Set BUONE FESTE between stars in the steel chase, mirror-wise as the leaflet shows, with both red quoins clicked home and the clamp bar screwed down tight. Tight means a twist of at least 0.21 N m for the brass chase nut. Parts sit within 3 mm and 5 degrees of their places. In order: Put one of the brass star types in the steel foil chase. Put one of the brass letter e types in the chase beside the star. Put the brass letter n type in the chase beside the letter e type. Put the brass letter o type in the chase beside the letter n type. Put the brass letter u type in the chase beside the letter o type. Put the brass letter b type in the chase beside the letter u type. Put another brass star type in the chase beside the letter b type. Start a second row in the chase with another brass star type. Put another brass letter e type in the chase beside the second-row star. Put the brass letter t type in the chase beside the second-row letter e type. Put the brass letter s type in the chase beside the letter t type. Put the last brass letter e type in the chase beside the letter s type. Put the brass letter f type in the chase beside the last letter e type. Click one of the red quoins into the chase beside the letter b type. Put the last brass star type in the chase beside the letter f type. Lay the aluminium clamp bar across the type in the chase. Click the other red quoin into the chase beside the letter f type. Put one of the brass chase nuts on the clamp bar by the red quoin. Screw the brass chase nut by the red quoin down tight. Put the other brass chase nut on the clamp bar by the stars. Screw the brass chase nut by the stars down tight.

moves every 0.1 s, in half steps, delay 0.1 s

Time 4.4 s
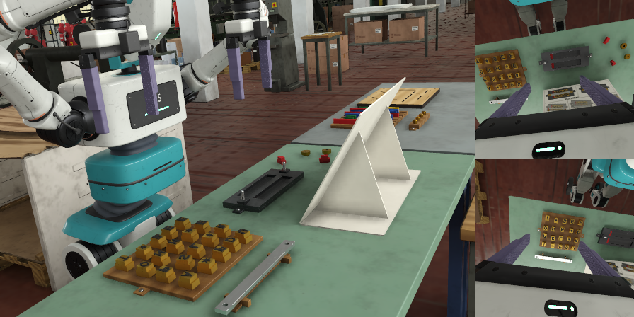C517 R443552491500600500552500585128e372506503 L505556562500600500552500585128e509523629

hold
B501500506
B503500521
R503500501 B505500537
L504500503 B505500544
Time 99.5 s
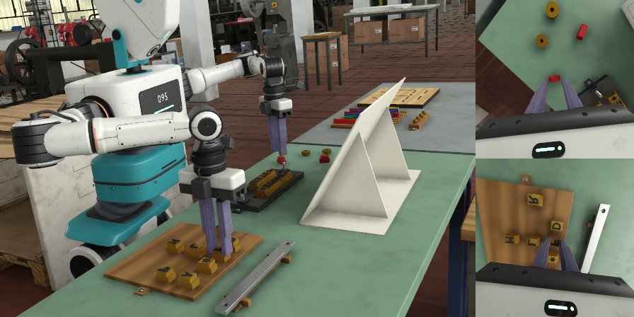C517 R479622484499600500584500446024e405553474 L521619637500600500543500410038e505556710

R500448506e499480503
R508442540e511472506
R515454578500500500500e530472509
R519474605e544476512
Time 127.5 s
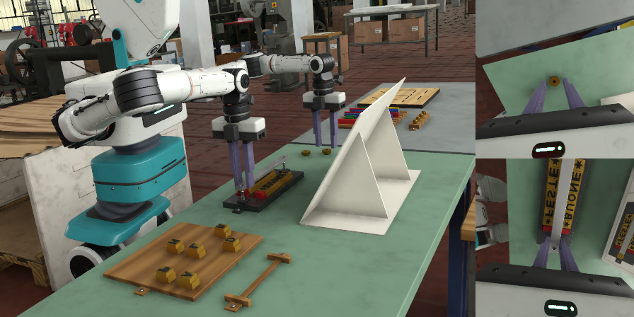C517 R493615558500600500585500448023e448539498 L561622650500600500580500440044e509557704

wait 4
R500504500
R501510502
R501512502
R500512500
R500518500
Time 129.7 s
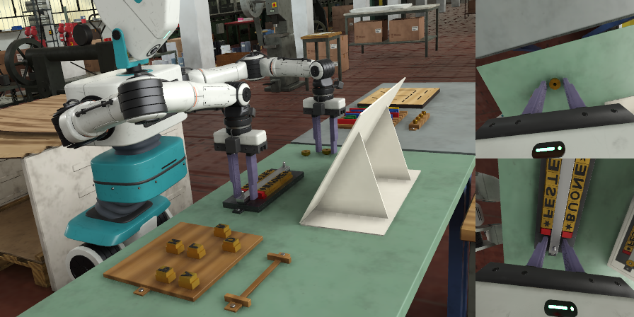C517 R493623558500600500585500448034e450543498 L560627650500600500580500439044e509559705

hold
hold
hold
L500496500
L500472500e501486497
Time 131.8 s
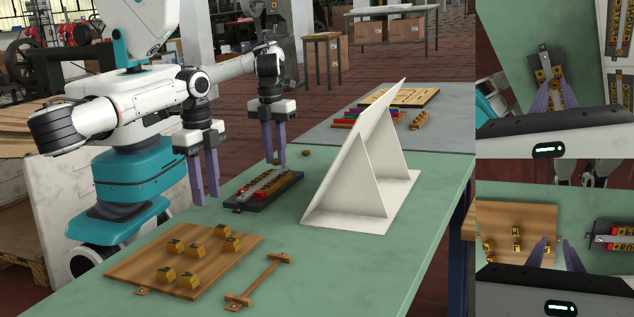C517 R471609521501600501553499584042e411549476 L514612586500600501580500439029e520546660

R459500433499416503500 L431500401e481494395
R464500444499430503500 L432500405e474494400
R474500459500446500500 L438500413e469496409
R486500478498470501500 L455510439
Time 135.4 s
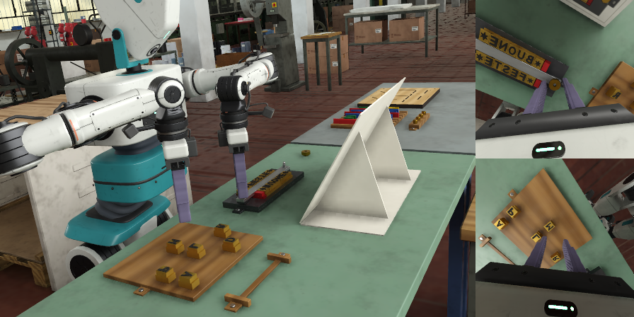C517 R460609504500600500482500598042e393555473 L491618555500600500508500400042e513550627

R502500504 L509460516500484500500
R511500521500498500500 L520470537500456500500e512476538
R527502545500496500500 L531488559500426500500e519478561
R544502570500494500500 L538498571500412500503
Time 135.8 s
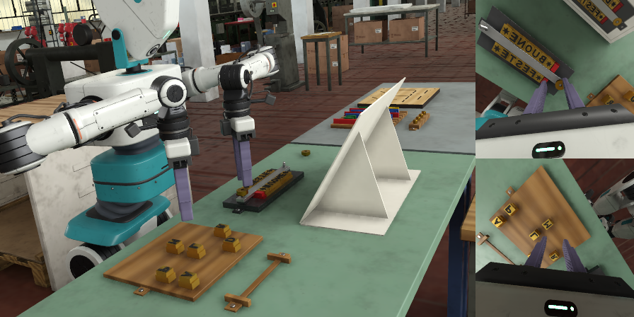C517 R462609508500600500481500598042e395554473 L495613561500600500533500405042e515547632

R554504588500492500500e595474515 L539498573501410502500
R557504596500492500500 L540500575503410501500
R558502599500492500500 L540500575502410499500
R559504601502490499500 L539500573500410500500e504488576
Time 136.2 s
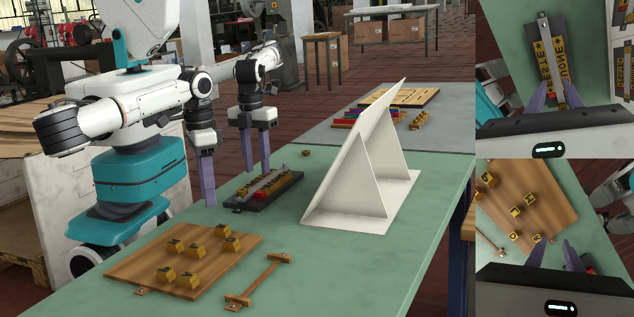C517 R476610530499600500474500597042e422549479 L505612579500600500590499456045e519544653

R560504598502490499500 L539500573501410502500
R559504595501492497500e594486559 L539500573503410501500
R553504586501492497500e578488557 L540500575503410501500
R536512561 L540500575500410500500
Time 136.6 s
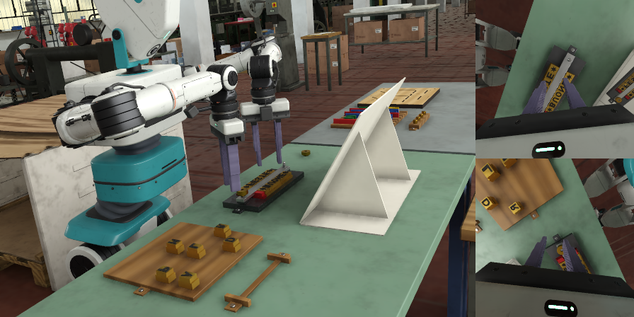C517 R489611551499600500468500595042e443546492 L514612595500600500597500524045e519543671

R520518533502498499500 L537500573500410500500
R509514511 L539500573502410499500
L539500573503410501500e479500565
L539500573501410502500e476498562
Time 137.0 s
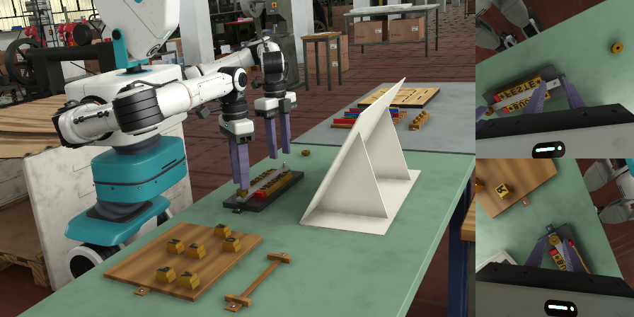C517 R491613555499600500467499594042e447547495 L521612610500600500566500575045e516544683

L539500573502410499500e475504560
L540500575502410499500e474508556
L540500575500410500500e472510553
R500500500 L539498573500410500500e471510551
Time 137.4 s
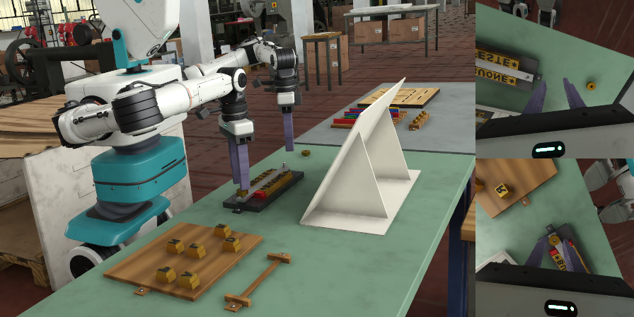C517 R491613555500600501467499594042e447547494 L531612628500600499493501600045e509545701

L539500573502410499500e473510544
L539500573502410499500e475514539
L538502571500412500500e474514537
L533514564500422500500e479514528
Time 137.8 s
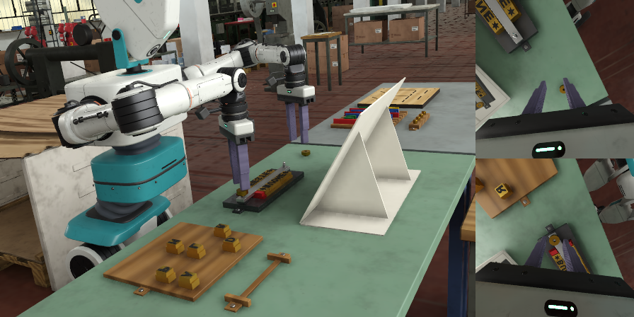C517 R491613555500600501467499594042e447547494 L539612642500600499437500578045e504547708

L528526551502436499500e485516521
L517540530502464499500e492512512
L506544510e498512505
L501530502500500500500
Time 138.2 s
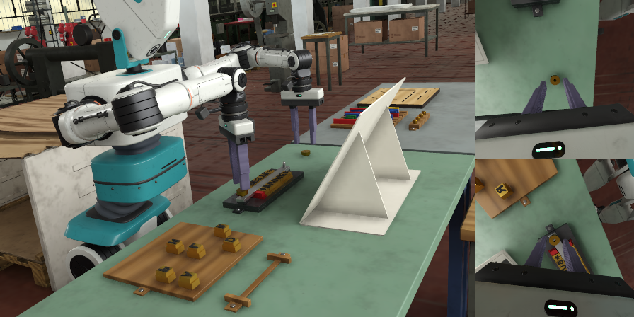C517 R491613555500600501467499594042e447547494 L544619652500600500412500548045e501550713

L499510498500500500500
hold
L500500500
hold
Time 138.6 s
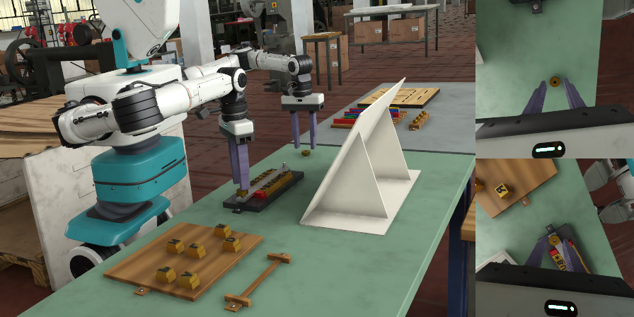C517 R491613555500600501467499594042e447547494 L544622652500600500412500548045e501552713

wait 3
R500518500 L500512500
R499534498497498499476 L500522500
R501526497 L501524502
L501520502500500500473
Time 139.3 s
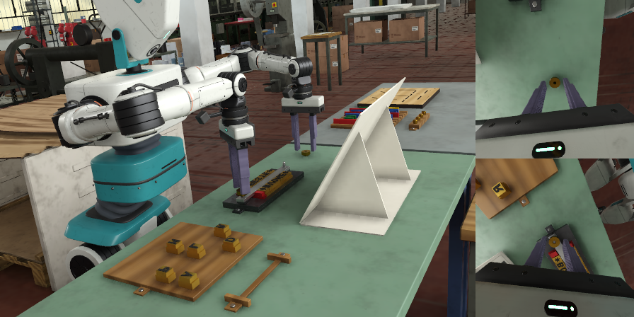C517 R491618555500600499466501594042e448549494 L544625652500600500412500548045e501553713

L498512501
R500500500 L500504500
hold
hold
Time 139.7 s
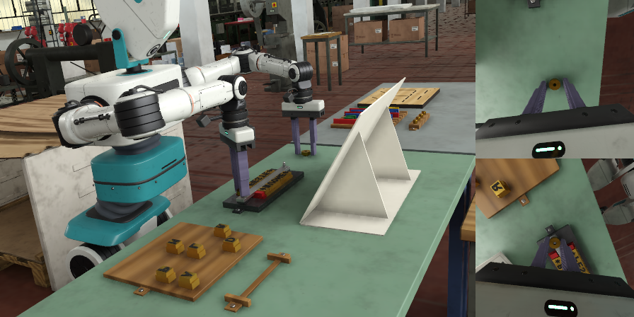C517 R491618555500600499466501594027e448549494 L544627652500600500412500548034e501553713

hold
L500496500
L500472500
L498444494
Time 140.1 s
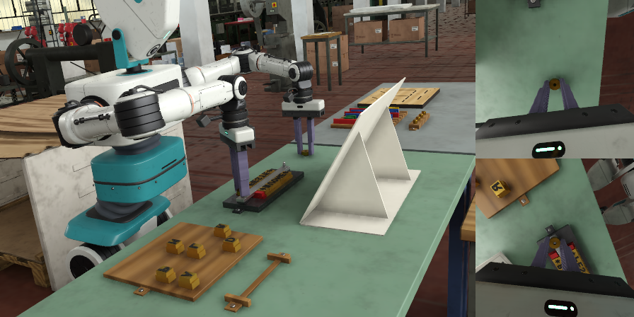C517 R491618555500600499466501594027e448549494 L544626652500600500412500548027e501553713

L489430474500498500500
L477432449500494500500e515466474
L462458418500492500500e528462454
L453486396501490502500e540468436
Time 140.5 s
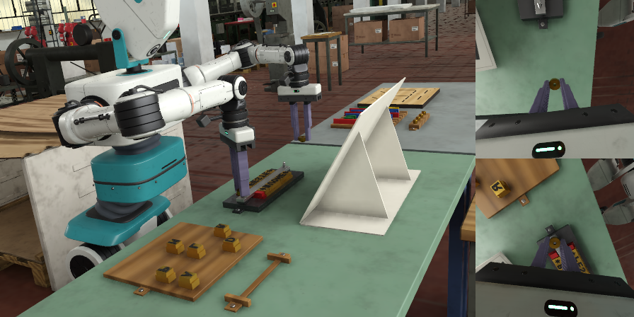C517 R491618555500600499466501594027e448549494 L540612644501600500411501545027e502548711

L451500386501488502500e543472426
L448502385498488501500e540474419
L450500389497488499500e533474417
L455500397497490499500e528478415
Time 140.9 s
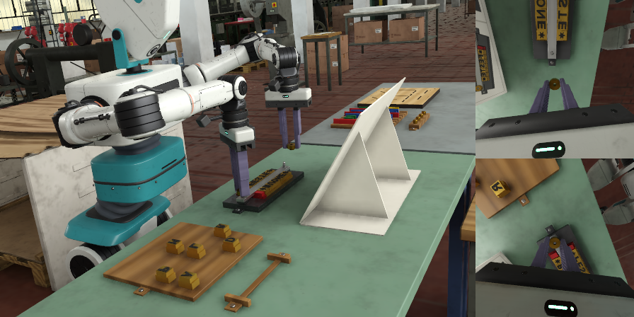C517 R491618555500600499466501594027e448549494 L529611619500600501407500537027e511541694

L467510425498492501500e520490438
L481516458e511500465
L492514482
hold
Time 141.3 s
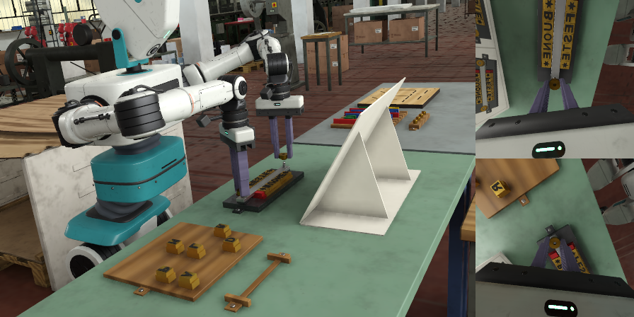C517 R491618555500600499466501594027e448549494 L522614605500600500405500533027e516539679

hold
hold
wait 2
L501500502
hold
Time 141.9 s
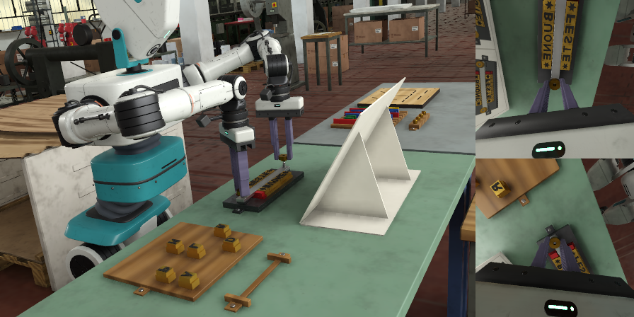C517 R491618555500600499466501594027e448549494 L522614605500600500405500533027e516539679

hold
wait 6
L499504498
L499506498
L498510501
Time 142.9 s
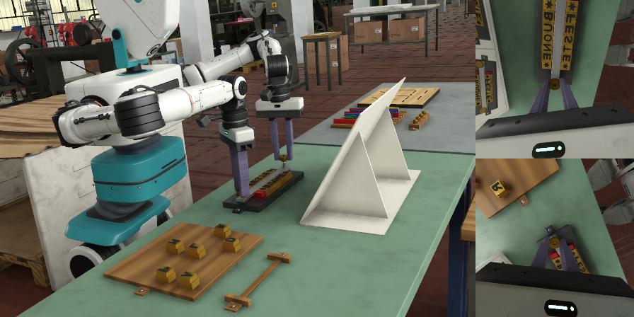C517 R491618555500600499466501594027e448549494 L522615605500600500405500533027e516539679

L498512501
L500516500
L500518500
hold
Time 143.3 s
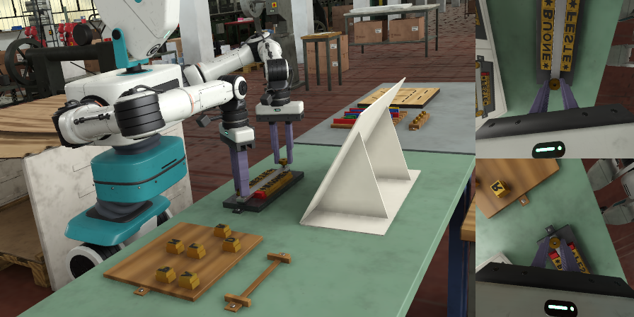C517 R491618555500600499466501594027e448549494 L522618605500600501405500533027e517540679

L499504498498500501500
hold
hold
R500500500500550500500 L500502500498548501500
R500500500500600500500 L500502500498596501500e502510504
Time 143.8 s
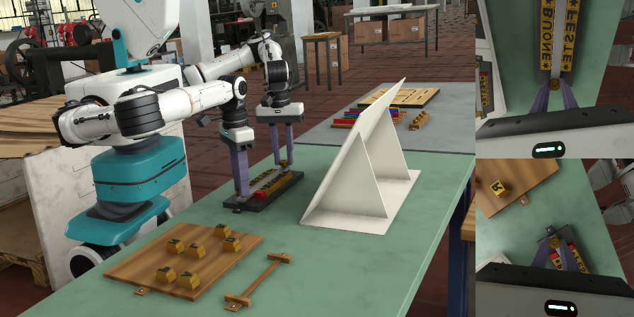C517 R491618555500600499471501596027e448549494 L522618605500600500407500537027e517541679

R500500500500616500500e496482502 L500502500498612501500
R500500500500616500500 L499502498498614501500
R500500500500616500500 L500502500500616500500
R500500500499616498500 L500502500501616502500e503510501
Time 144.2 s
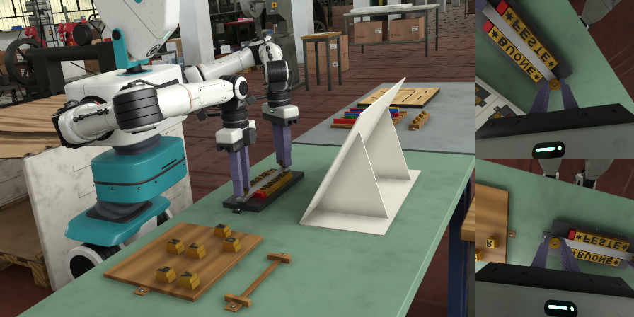C517 R491618555499600500555501583027e447546495 L522618605500600500467500594027e517543680

R500500500499616498500 L500502500501614502500
R500500500500616500500e497482503 L500502500500614500500
R500500500500616500500 L500502500500614500500
R500500500500616500500 L500502500500614500500e502510499
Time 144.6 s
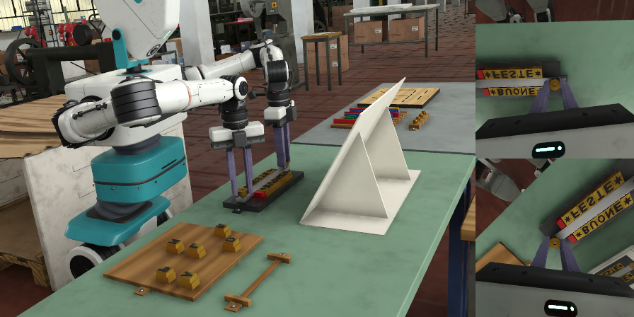C517 R491618555499600500600501509027e447543495 L522618605500600500551500586027e518546680

R500500500500616500500 L500502500500614500500
R500500500499616498500e495478504 L500502500500614500500
R500500500500616500500 L500502500500614500500
R500500500500616500500 L500502500500614500500e502508499
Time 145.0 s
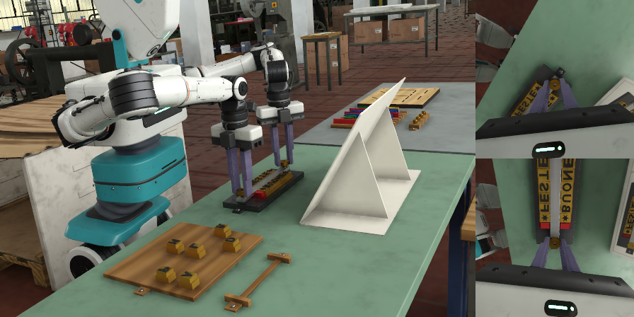C517 R491618555499600501561501421027e446539496 L522618605500600500600500505027e518549680

R500500500499616498500 L500502500500614500500
R500500500500616500500 L500502500500614500500
R500500500500616500500e498474510 L500502500500614500500e498506496
R500502500498616501500 L500502500500614500500
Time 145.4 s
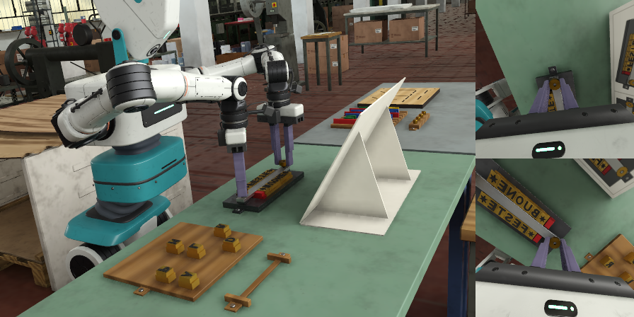C517 R491618555500600501488501401027e445536497 L522618605500600500575500434027e519551680

R500502500498616501500 L500502500500614500500
R500502500500616500500 L500502500500614500500e501506497
R500502500500616500500 L500502500500612500500
R500502500498616501500e497470519 L500502500500612500500
